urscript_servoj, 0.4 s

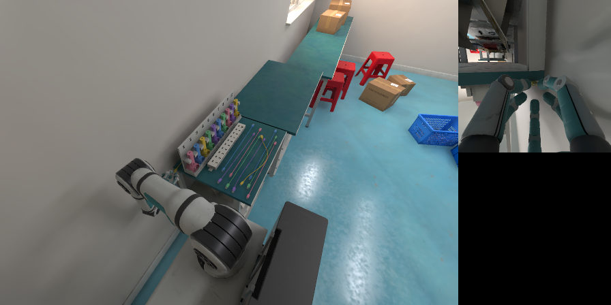R joints 7 93 77 68 -72 -47, 593 -291 11, 29 -93 -24, 63 0 78, 30, tips 0 -23 147, 22 -7 147, 14 19 147, -13 18 146, -22 -7 146. Torso joints 851. Base. Head -62 50. Camera -20 118 993, 30 -57 -76, -88 -47 0
servoj([0.1283, 1.6164, 1.3420, 1.1864, -1.2594, -0.8125])
rq_move(207)
set_thumb([0.000, -0.023, 0.147])
set_index([0.022, -0.007, 0.147])
set_middle([0.014, 0.019, 0.147])
set_ring([-0.013, 0.018, 0.146])
set_little([-0.022, -0.007, 0.146])
set_torso([0.851])
set_base([0.000, 0.000, 0.0000])
set_head([-1.0808, 0.8659])

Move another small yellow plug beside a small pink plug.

servoj([0.1856, 1.6693, 1.2541, 1.1249, -1.2605, -0.8293])
rq_move(213)
set_thumb([0.000, -0.020, 0.147])
set_index([0.020, -0.006, 0.147])
set_middle([0.012, 0.016, 0.147])
set_ring([-0.012, 0.016, 0.146])
set_little([-0.020, -0.006, 0.146])
set_base([0.000, 0.000, -0.0001])
